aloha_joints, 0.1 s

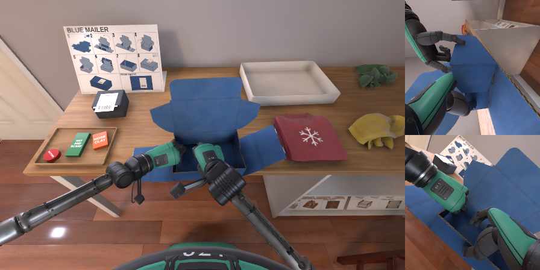R joints -5 14 -41 122 -19 -61 32, 380 5 73, 23 8 -97, 94 25 25, 55, tips 15 10 124, 23 80 126, 6 81 125, -10 41 66, -22 39 60. L joints 13 50 -51 106 57 -3 -78, 458 96 45, 83 -12 -55, 2 98 -17, 0, tips 10 -39 123, 24 -52 126, 6 -53 125, -10 -43 56, -22 -42 51. Torso joints 317. Base. Head 0 49. Camera 99 0 586, 62 0 -79, 0 -100 0
[0.235, 0.876, -0.886, 1.846, 1.001, -0.058, -1.354, 0.00, 0.010, -0.039, 0.123, 0.024, -0.052, 0.126, 0.006, -0.053, 0.125, -0.010, -0.043, 0.056, -0.022, -0.042, 0.051, -0.081, 0.246, -0.714, 2.128, -0.335, -1.073, 0.559, 0.57, 0.015, 0.010, 0.124, 0.023, 0.080, 0.126, 0.006, 0.081, 0.125, -0.010, 0.041, 0.066, -0.022, 0.039, 0.060, 0.317, 0.000, 0.000, 0.000, 0.000, 0.852]

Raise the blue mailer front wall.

[0.265, 0.875, -0.938, 1.810, 1.007, -0.025, -1.362, 0.00, 0.016, -0.049, 0.120, 0.022, -0.045, 0.123, 0.006, -0.048, 0.123, -0.010, -0.043, 0.056, -0.021, -0.041, 0.052, -0.075, 0.244, -0.711, 2.120, -0.332, -1.068, 0.558, 0.40, 0.014, 0.019, 0.124, 0.023, 0.080, 0.126, 0.006, 0.081, 0.125, -0.010, 0.041, 0.066, -0.021, 0.040, 0.060, 0.316, 0.000, 0.000, 0.000, -0.001, 0.849]
